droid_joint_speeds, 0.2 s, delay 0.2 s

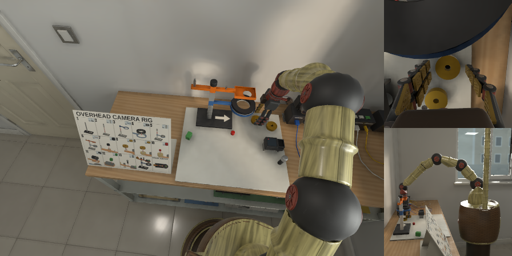R joints -5 41 24 69 10 47 -107, 719 93 874, -3 12 -99, 96 26 0, 72. Torso joints 254. Camera 44 217 1730, 48 19 -86, 36 -93 0

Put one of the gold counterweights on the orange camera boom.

[0.00, 0.03, -0.01, -0.02, -0.01, 0.03, 0.01, 0.45, 0.000]
